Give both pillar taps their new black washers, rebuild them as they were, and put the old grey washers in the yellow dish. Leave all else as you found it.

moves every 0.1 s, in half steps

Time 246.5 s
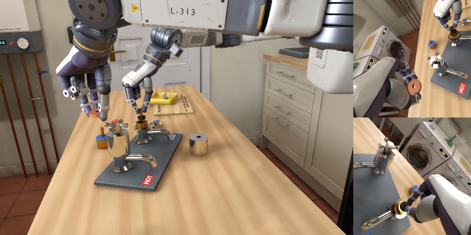C520 R470562439500600500410500455000t515535624i516553625m506545563r490543556l478541551e545517514 L461540374500600500566500425027t514476624i524434625m506434625r490457556l478458551e555500345

hold
R500502503
hold
hold
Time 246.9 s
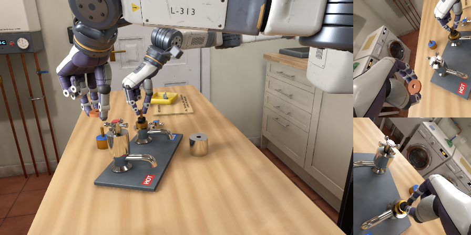C520 R470563439500600500410500455000t515535624i516553625m506545563r490543556l478541551e545518515 L461540374500600500566500425027t514476624i524434625m506434625r490457556l478458551e555500345

hold
R498504501
R498506501
R498510501
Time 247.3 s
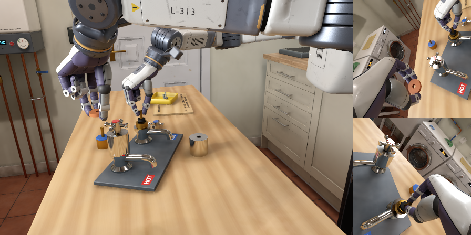C520 R470563440500600500410500455000t515535624i516553625m506545563r490543556l478541551e545518515 L461540374500600500566500425027t514476624i524434625m506434625r490457556l478458551e555500345

R500510500
R500510500
R500510500e500500500
R500510500e499498498
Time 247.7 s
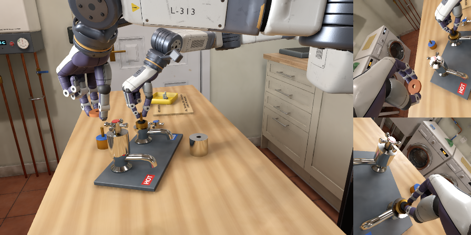C520 R470565440500600500410500455000t515535624i516553625m506545563r490543556l478541551e545519515 L461540374500600500566500425027t514476624i524434625m506434625r490457556l478458551e555499345

R500510500
R500510500
R500508500
hold
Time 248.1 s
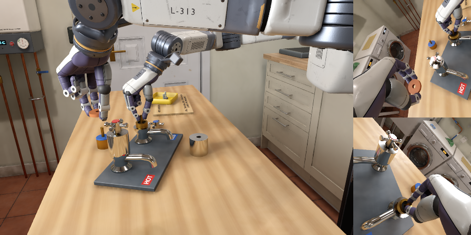C520 R470567440500600500410500455000t515535624i516553625m506545563r490543556l478541551e545519515 L461540374500600500566500425027t514476624i524434625m506434625r490457556l478458551e555499345

hold
Rt501506498i501495498
R500502500500498500500t500502499i500498499 L500498500
R500500500t500499500i500501500 L500488500
R500496500t500497500i500503500 L501478504
